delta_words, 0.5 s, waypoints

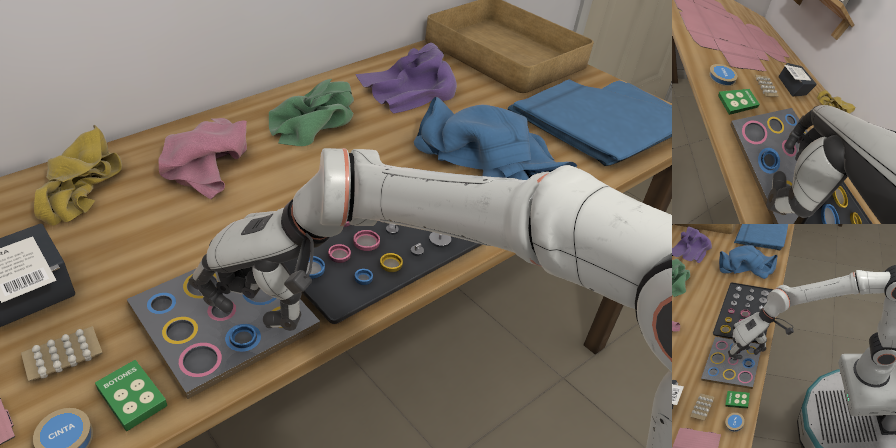R -113 704 613, -1 100 0, -93 -1 36, 28, tips 24 32 155, 23 101 157, 9 62 98, -14 58 84, -31 57 76. Camera 1529, 1 65 76, 100 -2 0

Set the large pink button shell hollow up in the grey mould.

R right 109 up 11 away 128 cw 1 open 1t500499500i500501500m500500508r500499509l501499508
